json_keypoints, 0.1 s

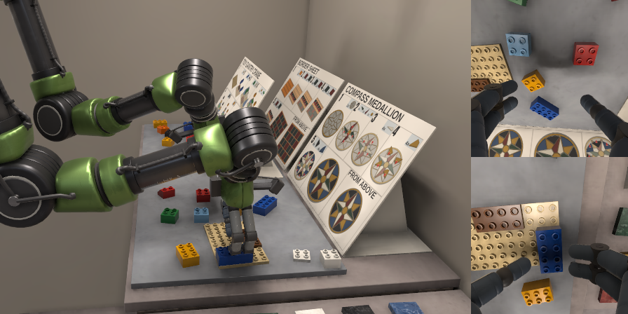R 513 -178 50, 0 -2 -100, 9 -100 2, 41, tips 0 -29 129, 12 29 130, -12 29 130. L 518 50 94, 25 -7 -97, 10 99 -5, 79, tips 0 49 145, 12 -48 147, -12 -48 147. Base. Camera 376 -915 495, 17 92 -34, 99 -17 3
{"right": {"points": [513.2, -175.3, 170.4, 510.7, -147.6, 49.7, 516.0, -208.3, 51.1], "thumb": [0.0, -29.4, 129.0], "index": [11.5, 28.9, 130.2], "middle": [-11.5, 28.6, 130.1]}, "left": {"points": [488.1, 58.2, 209.9, 523.5, 99.0, 91.8, 513.1, 0.2, 96.4], "thumb": [0.0, 48.5, 145.3], "index": [11.5, -48.1, 146.8], "middle": [-11.5, -48.1, 146.8]}, "base": [0.0, 0.0, 0.000]}

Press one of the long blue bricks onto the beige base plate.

{"right": {"points": [513.3, -175.2, 170.2, 511.0, -151.0, 49.6, 515.7, -204.9, 50.8], "thumb": [0.0, -25.3, 129.4], "index": [11.5, 24.4, 130.7], "middle": [-11.5, 24.5, 131.0]}, "left": {"points": [488.1, 58.4, 209.8, 523.5, 99.3, 91.6, 513.1, 0.2, 96.3], "thumb": [0.0, 49.2, 146.1], "index": [11.5, -47.7, 146.0], "middle": [-11.5, -47.7, 146.0]}, "base": [0.0, -0.1, 0.000]}
